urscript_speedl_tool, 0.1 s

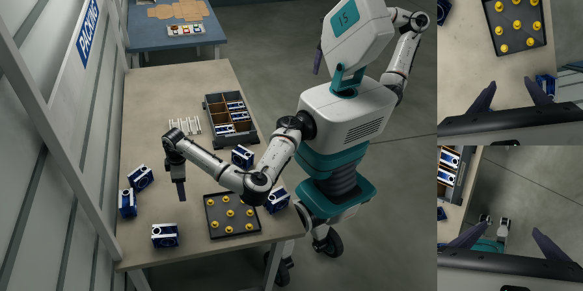R 494 709 1233, 0 100 0, 90 0 44, 128. L -150 906 694, 1 100 1, 10 1 -99, 80. Base. Camera 1038, -1 70 72, 100 1 0

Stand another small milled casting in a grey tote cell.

speedl(in_tool([0.000, 0.000, 0.000, 0.00, 0.00, 0.00]), a=5) # right
rq_move(0) # right
speedl(in_tool([-0.131, 0.241, 0.013, 0.00, 0.00, 0.00]), a=5) # left
rq_move(96) # left
set_base([0.000, 0.000, 0.00])
